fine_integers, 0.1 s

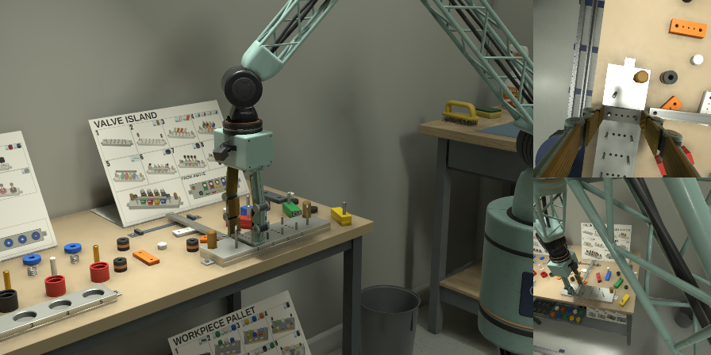R 317 -707 51, 0 0 -100, -58 -81 0, 75. Base. Camera 1758 -305 621, -93 -23 -28, -23 97 -2
31701,-70692,5063,29908,-9597,-56,7499,0,0,0

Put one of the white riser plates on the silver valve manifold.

31698,-70694,5061,29900,-9595,-52,6546,0,1,0
